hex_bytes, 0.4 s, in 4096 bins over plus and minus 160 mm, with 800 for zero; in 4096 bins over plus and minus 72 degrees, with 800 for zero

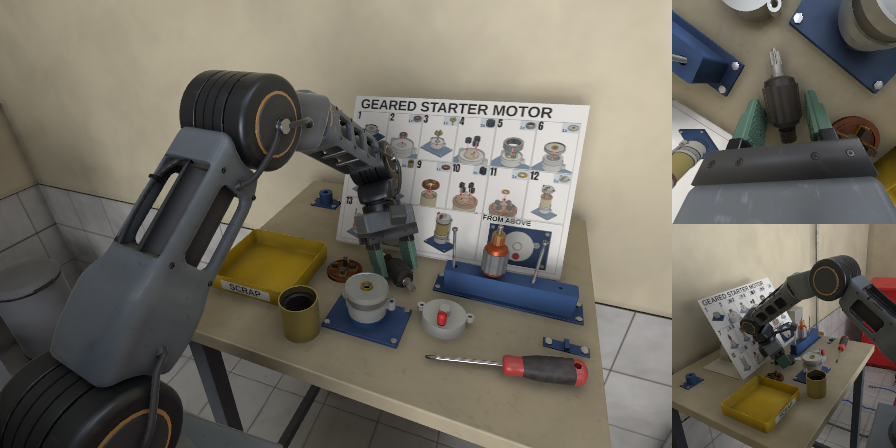R 82 447 590, 18 86 -47, -93 0 -36, 48. Base. Camera 471, -3 51 86, 100 6 0

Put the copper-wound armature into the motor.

82B8017B58008008006D6800800800
